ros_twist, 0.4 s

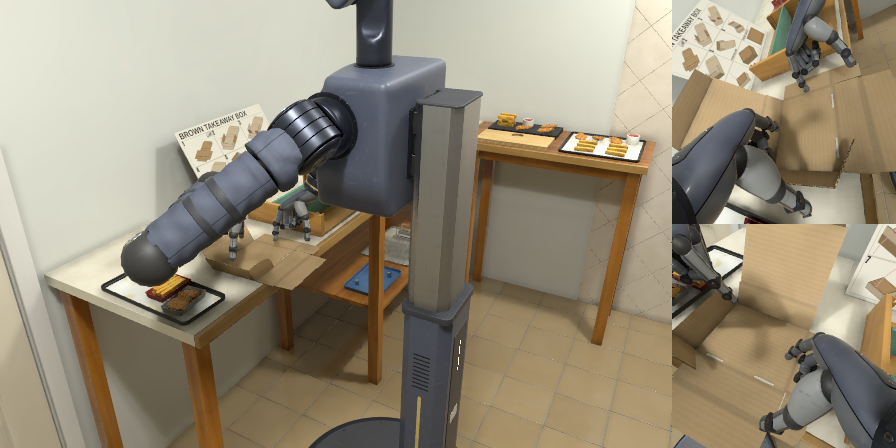R 348 -98 908, -22 45 -87, 97 12 -19, 57, tips 15 -2 124, 15 96 125, 6 43 74, -10 40 66, -22 39 59. L 390 72 949, 0 0 -100, -49 87 0, 71, tips 15 11 123, 15 -105 124, 6 -44 74, -10 -40 66, -22 -39 60. Base. Camera -468 1006 1591, 47 -77 -43, -86 -51 -2

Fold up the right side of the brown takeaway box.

right_twist: {linear: {x: 0.054, y: -0.031, z: 0.005}, angular: {x: -0.14, y: -0.37, z: 0.81}}
right_gripper: {position: 0.035}
right_thumb: {thumb_x: 0.001, thumb_y: 0.037, thumb_z: -0.035}
right_index: {index_x: 0.002, index_y: -0.044, index_z: -0.043}
right_middle: {middle_x: 0.000, middle_y: 0.000, middle_z: 0.000}
right_ring: {ring_x: 0.000, ring_y: 0.000, ring_z: 0.000}
right_little: {little_x: 0.000, little_y: 0.000, little_z: 0.000}
left_twist: {linear: {x: 0.066, y: 0.023, z: -0.047}, angular: {x: 0.35, y: 0.16, z: -0.48}}
left_gripper: {position: 0.056}
left_thumb: {thumb_x: 0.001, thumb_y: -0.022, thumb_z: 0.002}
left_index: {index_x: 0.000, index_y: 0.022, index_z: 0.005}
left_middle: {middle_x: 0.000, middle_y: 0.000, middle_z: 0.000}
left_ring: {ring_x: 0.000, ring_y: 0.000, ring_z: 0.000}
left_little: {little_x: 0.000, little_y: 0.000, little_z: 0.000}
cmd_vel: {linear: {x: 0.000, y: 0.000}, angular: {z: 0.000}}
